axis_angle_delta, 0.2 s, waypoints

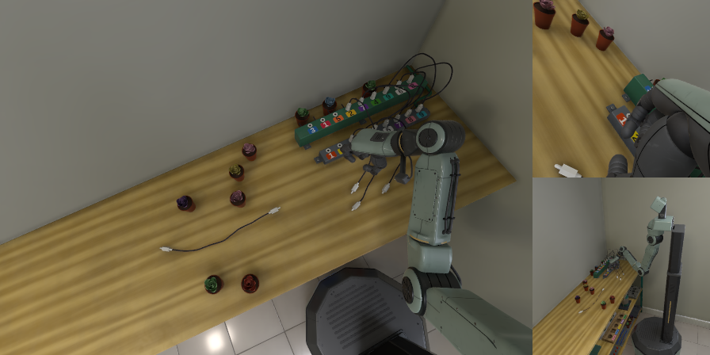R 549 -144 90, -6 4 -100, 92 40 -3, 14, tips 22 33 129, 23 80 130, 8 53 89, -13 48 80. Base. Camera 347 191 840, 38 -8 -92, -45 -88 -11

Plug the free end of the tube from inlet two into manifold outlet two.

position: -1.9 0.6 -1.6; rotation: 0.95 0.20 0.22 6.8; gripper: 1.4; thumb: 0.0 0.0 0.0; index: 0.0 0.1 0.0; middle: 0.0 0.0 0.0; ring: 0.0 0.0 0.0
base: 0.0 0.0 0.0
